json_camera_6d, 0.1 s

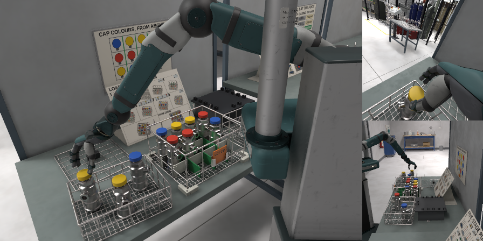R -320 150 863, -16 97 18, -81 -23 54, 58, tips 15 10 124, 24 84 126, 7 83 125. Base. Camera 1443, -6 -88 -46
{"arm": {"position": [-0.320, 0.150, 0.863], "rotation": [-0.570, 0.056, -0.820, -0.805, -0.234, 0.544], "gripper": 0.058, "thumb": [0.015, 0.010, 0.124], "index": [0.024, 0.084, 0.126], "middle": [0.007, 0.083, 0.125]}, "base": [0.000, 0.000, 0.000]}

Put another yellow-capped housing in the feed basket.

{"arm": {"position": [-0.320, 0.151, 0.863], "rotation": [-0.570, 0.055, -0.820, -0.805, -0.235, 0.544], "gripper": 0.056, "thumb": [0.015, 0.013, 0.124], "index": [0.024, 0.081, 0.126], "middle": [0.007, 0.081, 0.125]}, "base": [0.000, 0.000, 0.000]}
